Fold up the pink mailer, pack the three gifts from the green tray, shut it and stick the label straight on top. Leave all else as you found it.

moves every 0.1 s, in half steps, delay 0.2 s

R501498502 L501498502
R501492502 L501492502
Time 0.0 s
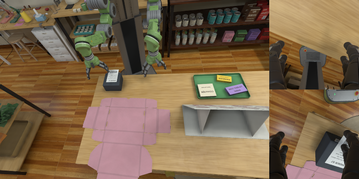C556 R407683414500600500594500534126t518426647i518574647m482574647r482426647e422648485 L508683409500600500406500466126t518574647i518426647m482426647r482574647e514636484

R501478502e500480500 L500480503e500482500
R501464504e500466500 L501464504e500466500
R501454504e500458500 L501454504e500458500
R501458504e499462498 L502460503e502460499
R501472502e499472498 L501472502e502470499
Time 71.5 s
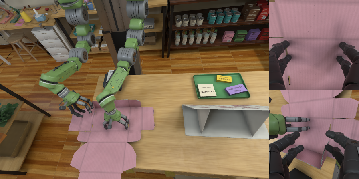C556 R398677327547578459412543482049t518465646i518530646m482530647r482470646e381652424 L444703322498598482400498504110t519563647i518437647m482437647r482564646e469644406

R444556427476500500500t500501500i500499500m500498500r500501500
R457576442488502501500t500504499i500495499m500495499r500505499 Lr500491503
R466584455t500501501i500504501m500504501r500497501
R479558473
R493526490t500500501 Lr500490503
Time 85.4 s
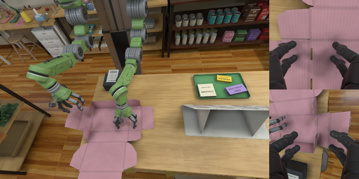C556 R399666335519596480402519499070t518457646i518543646m482543646r482457647e389636417 L459702322499594465400500503080t518548647i518452647m482452646r482548647e477655418

R587570471502502523500
R581570473500502522500
R557574480500502514500
R529578489
R512582496
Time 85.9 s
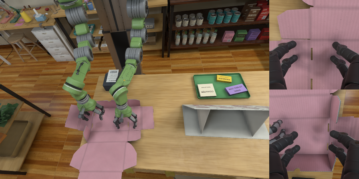C556 R419686328500599483400500501070t518457646i518543646m482543646r482457647e404639412 L459702322499594465400500502080t518548647i518452647m482453646r482549646e477655418

R509580499e501544509 Lm500501503
R506568498e502540506 Le502518510
R503554498 L503544508t500502500i500497500m500498503r500505501
R502544496 L501516509503500500500t500505500i500495500m500494502r500508501
R502544499 L502480513502498503500i500495500m500493502r500509501
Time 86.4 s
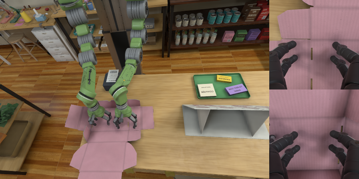C556 R421702328500598483400500501070t518457646i518543646m482543646r482457647e404649413 L459702322500594465400500502080t518548647i518452647m482453647r482548647e477655418

R500546503 L509438523503502515500m500493500r500508500
R498546504m500499502 L518402533502508528500m500497499r500501500
Rm500498503 L523412554506510533500m500500498r500497499
Rr500499503 L520432571507512534500
Rm500498504 L515458592508512533500m500501499
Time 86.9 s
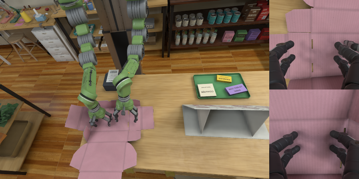C556 R421703327500598482400500501070t518457646i518543646m482545645r482458645e405648413 L463684333481593469402482506089t518553647i518447647m482446647r482555647e482651423

Rm500497504 L509480608507510531500r500499500
R496546505r500498503 L508492616508508529500
Rr500498503 L508496616508510529500
Rm500497503r500497503 L508508602508510526500
Rm500497503 L508524582508508521500
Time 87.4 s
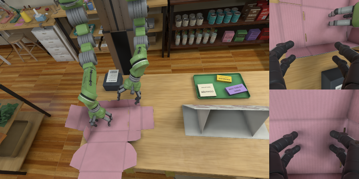C556 R421703327499598482400500501070t518457646i518543646m482544646r482458646e405648412 L465679363454585475411456513090t518553647i518447647m482447647r482553647e490654447

Rr500497503 L509550545
Rm500497502 L510572510503502505500
L508558480
Rr500496502 L503528459
L498508445
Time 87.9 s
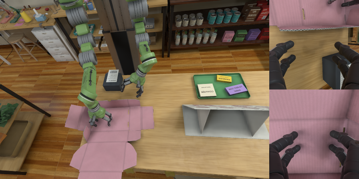C556 R421702327500598482400500501070t518457646i518543646m482543647r482458647e405648412 L467690371447582478415449514090t518553647i518447647m482447647r482553647e491661457

L496504442
L487502443
Rm500497501 L475502447
Rr500495501 L463502460499500498500
L455500473498500497500
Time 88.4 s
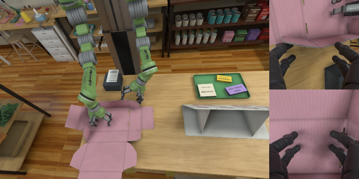C556 R421702327500598482400500501070t518457646i518543646m482543647r482458647e404648412 L465691358447582479415449514091t518553647i518446647m482447647r482553647e491659444

L451500495498498494500
L450500513498498490500
Rm500496502r500495502 L451500517502496489500i500504501
L449498511511496488500
L446496499518498490500i500506501
